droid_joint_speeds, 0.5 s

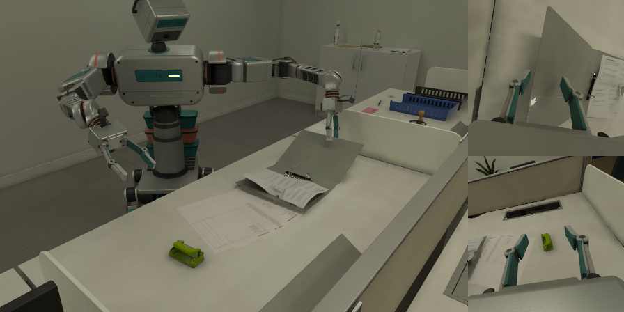R joints 95 6 -69 39 -97 43 -37, 918 22 255, 62 65 -44, 72 -69 0, 85. L joints 105 119 -94 95 -105 82 1, 338 787 105, 39 -1 -92, 71 -64 31, 69. Torso joints 197. Camera 1904 246 728, -91 5 -41, 6 100 0

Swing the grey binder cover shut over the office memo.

[0.00, 0.00, 0.00, -0.01, 0.00, 0.00, -0.01, 0.41, -0.12, -0.10, 0.36, 0.15, -0.14, 0.27, 0.17, 0.69, 0.000]
